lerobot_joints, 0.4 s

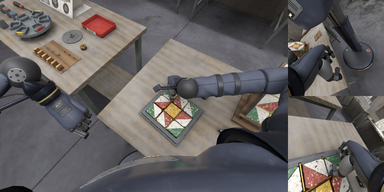R joints 54 60 -93 129 15 -76 96, 418 -226 28, 0 1 -100, 98 -22 0, 23, tips 17 20 107, 17 72 108, 6 44 65, -10 41 58, -22 41 52. L joints 73 59 -83 129 115 -80 -76, 284 163 167, 0 0 -100, 79 61 0, 22, tips 16 -21 106, 17 -73 107, 6 -44 74, -10 -40 66, -21 -39 59. Torso joints 778. Base. Camera 113 -16 611, 47 -12 -88, -24 -97 0
{"right_j1.pos": 53.6, "right_j2.pos": 60.1, "right_j3.pos": -93.0, "right_j4.pos": 129.0, "right_j5.pos": 15.1, "right_j6.pos": -76.4, "right_j7.pos": 96.5, "right_grip.pos": 24, "right_thumb_x.pos": 17.1, "right_thumb_y.pos": 20.0, "right_thumb_z.pos": 107.3, "right_index_x.pos": 17.4, "right_index_y.pos": 72.2, "right_index_z.pos": 108.1, "right_middle_x.pos": 6.4, "right_middle_y.pos": 44.4, "right_middle_z.pos": 65.4, "right_ring_x.pos": -9.9, "right_ring_y.pos": 41.4, "right_ring_z.pos": 57.6, "right_little_x.pos": -21.8, "right_little_y.pos": 41.1, "right_little_z.pos": 52.4, "left_j1.pos": 73.3, "left_j2.pos": 59.3, "left_j3.pos": -82.9, "left_j4.pos": 129.3, "left_j5.pos": 114.6, "left_j6.pos": -79.5, "left_j7.pos": -76.1, "left_grip.pos": 23, "left_thumb_x.pos": 16.3, "left_thumb_y.pos": -21.1, "left_thumb_z.pos": 106.0, "left_index_x.pos": 16.6, "left_index_y.pos": -72.7, "left_index_z.pos": 107.3, "left_middle_x.pos": 6.3, "left_middle_y.pos": -43.6, "left_middle_z.pos": 74.2, "left_ring_x.pos": -9.8, "left_ring_y.pos": -40.1, "left_ring_z.pos": 65.6, "left_little_x.pos": -21.3, "left_little_y.pos": -39.2, "left_little_z.pos": 59.4, "t1.pos": 778.4, "forward.pos": 0.0, "left.pos": 0.0, "turn_left.pos": 0.0}

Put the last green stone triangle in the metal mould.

{"right_j1.pos": 55.3, "right_j2.pos": 63.0, "right_j3.pos": -91.4, "right_j4.pos": 131.7, "right_j5.pos": 18.0, "right_j6.pos": -76.7, "right_j7.pos": 94.6, "right_grip.pos": 30, "right_thumb_x.pos": 15.6, "right_thumb_y.pos": 14.1, "right_thumb_z.pos": 110.3, "right_index_x.pos": 15.9, "right_index_y.pos": 79.6, "right_index_z.pos": 111.6, "right_middle_x.pos": 6.4, "right_middle_y.pos": 43.1, "right_middle_z.pos": 73.7, "right_ring_x.pos": -9.9, "right_ring_y.pos": 40.2, "right_ring_z.pos": 63.7, "right_little_x.pos": -20.9, "right_little_y.pos": 39.3, "right_little_z.pos": 58.1, "left_j1.pos": 73.4, "left_j2.pos": 59.3, "left_j3.pos": -82.9, "left_j4.pos": 129.3, "left_j5.pos": 114.6, "left_j6.pos": -79.5, "left_j7.pos": -76.0, "left_grip.pos": 23, "left_thumb_x.pos": 16.7, "left_thumb_y.pos": -20.6, "left_thumb_z.pos": 106.4, "left_index_x.pos": 16.1, "left_index_y.pos": -72.7, "left_index_z.pos": 107.2, "left_middle_x.pos": 6.4, "left_middle_y.pos": -43.6, "left_middle_z.pos": 74.3, "left_ring_x.pos": -9.9, "left_ring_y.pos": -40.2, "left_ring_z.pos": 65.8, "left_little_x.pos": -21.0, "left_little_y.pos": -39.1, "left_little_z.pos": 59.5, "t1.pos": 778.4, "forward.pos": 0.0, "left.pos": 0.0, "turn_left.pos": 0.0}
